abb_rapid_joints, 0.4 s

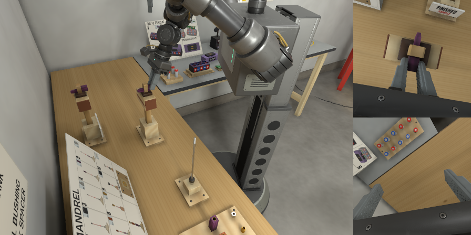R joints -22 147 27 95 -75 50 127, 472 -422 442, 0 0 -100, 0 100 0, 110. L joints 131 3 -117 127 -66 5 50, 461 108 264, 37 16 -91, 40 -92 0, 17. Torso joints 720. Base. Camera 398 895 724, -4 -78 -63, -100 5 0
T_ROB_R: MoveAbsJ [-22.0,146.7,26.9,94.5,-75.2,49.9,126.7], vmax, fine, tool0;
T_ROB_R: g_MoveTo 110.0;
T_ROB_L: MoveAbsJ [131.0,2.9,-117.4,126.8,-66.2,4.8,50.5], vmax, fine, tool0;
T_ROB_L: g_MoveTo 16.8;
Set_torso [719.5];
Set_base [0.0,0.0,0.0];

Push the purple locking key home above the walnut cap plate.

T_ROB_R: MoveAbsJ [-22.3,146.9,26.9,94.3,-75.1,49.9,126.7], vmax, fine, tool0;
T_ROB_L: MoveAbsJ [130.5,3.8,-118.1,125.7,-66.2,4.5,48.6], vmax, fine, tool0;
T_ROB_L: g_MoveTo 0.0;
Set_base [0.1,0.0,0.0];
